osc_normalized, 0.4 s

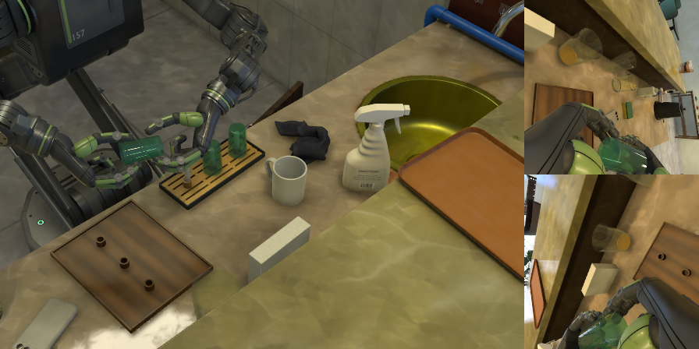R 526 -231 246, 41 91 -1, 65 -30 -70, 35, tips 15 16 124, 23 67 125, 6 67 125, -10 43 56, -22 42 51. L 542 -183 250, -42 -91 0, -73 33 59, 42, tips 15 -19 124, 24 -75 125, 6 -75 125, -10 -41 66, -22 -39 60. Base. Camera 1336 -747 1153, -48 51 -71, 71 70 2

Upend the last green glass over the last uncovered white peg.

[0.000, 0.000, 0.000, 0.000, 0.000, 0.000, 0.57, 0.000, 0.000, 0.000, 0.000, 0.000, 0.000, 0.000, 0.000, 0.000, 0.000, 0.000, 0.000, 0.000, 0.000, 0.000, 0.000, 0.000, 0.000, 0.000, 0.000, 0.000, 0.27, 0.000, -0.009, 0.000, 0.000, 0.008, 0.001, 0.000, 0.011, 0.002, 0.000, 0.000, 0.000, 0.000, 0.000, 0.000, 0.000, 0.000, 0.000]
